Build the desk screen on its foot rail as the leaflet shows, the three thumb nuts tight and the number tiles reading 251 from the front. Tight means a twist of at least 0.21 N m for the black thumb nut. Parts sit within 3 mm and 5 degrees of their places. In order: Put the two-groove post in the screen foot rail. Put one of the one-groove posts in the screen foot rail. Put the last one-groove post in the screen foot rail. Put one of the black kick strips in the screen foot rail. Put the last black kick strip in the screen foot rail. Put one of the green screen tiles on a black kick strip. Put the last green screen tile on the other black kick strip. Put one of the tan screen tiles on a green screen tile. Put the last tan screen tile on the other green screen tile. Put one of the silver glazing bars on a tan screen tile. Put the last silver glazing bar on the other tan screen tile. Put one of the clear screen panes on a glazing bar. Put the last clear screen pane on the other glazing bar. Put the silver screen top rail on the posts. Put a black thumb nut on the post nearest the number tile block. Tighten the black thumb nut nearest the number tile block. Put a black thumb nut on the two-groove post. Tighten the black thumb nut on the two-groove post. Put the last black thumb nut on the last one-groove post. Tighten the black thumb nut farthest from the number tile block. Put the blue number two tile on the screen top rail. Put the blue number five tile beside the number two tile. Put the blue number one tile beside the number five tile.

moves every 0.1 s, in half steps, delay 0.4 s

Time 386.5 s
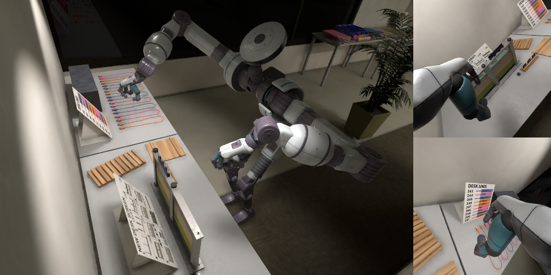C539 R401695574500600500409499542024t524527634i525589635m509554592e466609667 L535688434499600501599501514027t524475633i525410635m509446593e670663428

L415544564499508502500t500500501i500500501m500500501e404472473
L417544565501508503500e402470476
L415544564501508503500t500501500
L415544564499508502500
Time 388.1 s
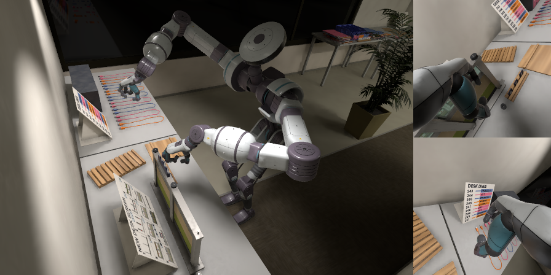C539 R401695575500600500409499542024t524527634i525589635m509554592e466609667 L477734478500600501600500497023t524472633i525412635m509446593e598657416

L497610501e484556505
L500584500e489542503
L500550500
L500522500
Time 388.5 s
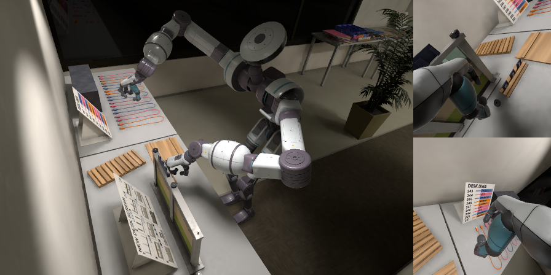C539 R402695574499600500409499542024t524527634i525589635m509554592e466609667 L477757478499600501600501496023t524472633i525412635m509446593e594668416

L500512500
hold
hold
hold
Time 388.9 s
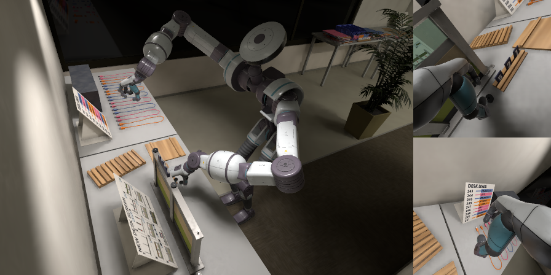C539 R402695574499600500409499542024t524527634i525589635m509554592e466609667 L477771478499600501600501496023t524472633i525412635m509446593e592674417

hold
L504528497
L507556495
L509566496
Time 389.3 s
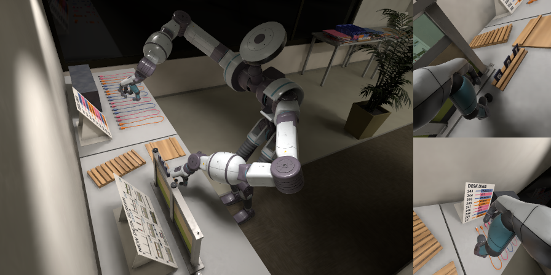C539 R402695574499600500409499542024t524527634i525589635m509554592e466609667 L477772478499600501600501497023t524472633i525412635m509446593e592675417

L504550497
L500534500e491514504
L499522502
L499510502
L500510500
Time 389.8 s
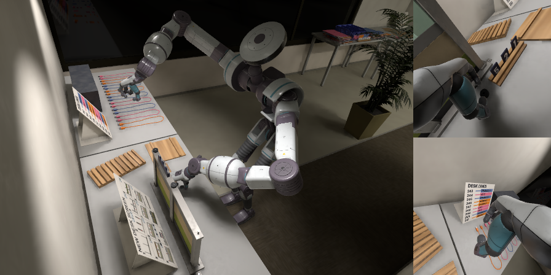C539 R402695574499600500409499542024t524527634i525589635m509554592e466609667 L478782477499600501600501496023t524472633i525412635m509446593e592681418

Li500498500
hold
Li499497501
Lt500497500i500502501
